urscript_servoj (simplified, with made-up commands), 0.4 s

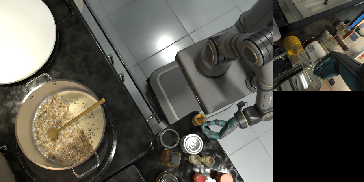R joints -80 11 16 141 -77 83 47, 236 218 124, 78 -63 -6, 57 74 -36, 0, tips 11 35 104, 16 44 104, 3 44 105. Torso joints 529. Camera 493 174 1209, -8 -17 -98, -90 44 0
servoj([-1.3971, 0.1994, 0.2759, 2.4580, -1.3377, 1.4519, 0.8265])
rq_move(255)
set_thumb([0.011, 0.035, 0.104])
set_index([0.016, 0.044, 0.104])
set_middle([0.003, 0.044, 0.105])
set_torso([0.529])

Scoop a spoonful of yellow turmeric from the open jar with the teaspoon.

servoj([-1.3692, 0.1719, 0.2844, 2.4480, -1.3167, 1.3483, 0.5870])
set_thumb([0.011, 0.052, 0.096])
set_index([0.016, 0.033, 0.099])
set_middle([0.004, 0.037, 0.101])
